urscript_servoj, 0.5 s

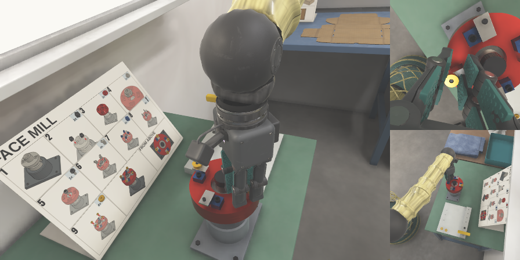R joints 116 9 69 92 -65 -74 41, 701 166 184, 0 -1 -100, 55 -83 1, 19. Torso joints 570. Base. Camera 658 434 522, 30 -73 -61, -95 -28 -14
servoj([2.0194, 0.1641, 1.2051, 1.6084, -1.1267, -1.3000, 0.7156])
rq_move(211)
set_torso([0.570])
set_base([0.000, 0.000, 0.0000])

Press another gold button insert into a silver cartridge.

servoj([2.0443, 0.1701, 1.2180, 1.6030, -1.1034, -1.3229, 0.7049])
rq_move(193)
set_base([0.000, 0.000, -0.0004])
